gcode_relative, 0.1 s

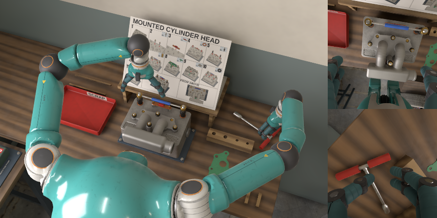R 537 -446 80, -6 19 -98, -71 69 18, 25, tips 0 -22 145, 12 21 147, -12 21 147. L 438 42 335, 0 0 -100, 0 -100 0, 126, tips 0 75 145, 12 -74 147, -12 -74 147. Base. Camera -434 -298 1531, 55 17 -82, 26 -96 -2

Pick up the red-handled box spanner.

T1 G91 G1 X8.8 Y3.8 Z2.9 A-1.9 B-1.0 C3.5 S25.8
